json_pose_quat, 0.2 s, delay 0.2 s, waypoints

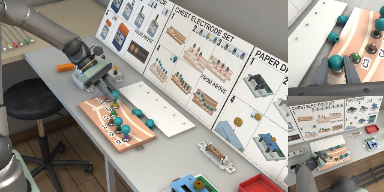R 485 160 905, 36 -63 -69, -87 -50 0, 26. Camera -43 -967 1707, 42 73 -55, 86 -51 -2
{"arm": {"position": [0.485, 0.160, 0.905], "rotation": [0.196, 0.796, -0.461, 0.339], "gripper": 0.026}}

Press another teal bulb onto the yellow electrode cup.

{"arm": {"position": [0.485, 0.160, 0.892], "rotation": [0.199, 0.797, -0.460, 0.336], "gripper": 0.016}}
